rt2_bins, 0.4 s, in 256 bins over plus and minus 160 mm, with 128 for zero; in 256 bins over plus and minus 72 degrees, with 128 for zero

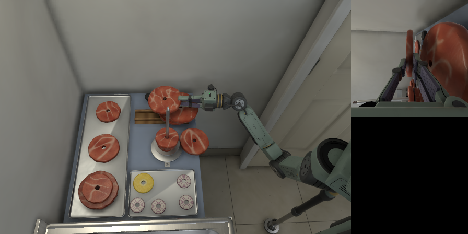R 815 -2 108, 80 60 -10, -6 -9 -99, 15. Base. Camera 388 591 1089, 33 -43 -84, -75 -66 4

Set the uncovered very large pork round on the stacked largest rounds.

0 74 87 116 137 121 123 233 128 128 128
